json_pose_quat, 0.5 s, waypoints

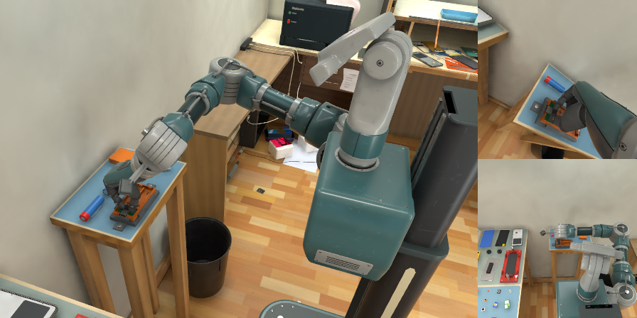R 512 85 35, 0 -4 -100, 100 -6 0, 1, tips 15 36 124, 16 60 125, 7 45 62, -10 43 55, -22 42 51. Base. Camera 112 597 661, 21 -76 -62, -95 -31 5
{"arm": {"position": [0.512, 0.085, 0.035], "rotation": [0.013, 0.727, 0.686, -0.014], "gripper": 0.001, "thumb": [0.015, 0.036, 0.124], "index": [0.016, 0.060, 0.125], "middle": [0.007, 0.045, 0.062], "ring": [-0.010, 0.043, 0.055], "little": [-0.022, 0.042, 0.051]}, "base": [0.000, 0.000, 0.000]}

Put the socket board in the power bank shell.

{"arm": {"position": [0.512, 0.084, 0.033], "rotation": [-0.008, 0.727, 0.686, -0.006], "gripper": 0.000, "thumb": [0.017, 0.050, 0.119], "index": [0.018, 0.046, 0.120], "ring": [-0.010, 0.044, 0.055], "little": [-0.021, 0.041, 0.051]}}
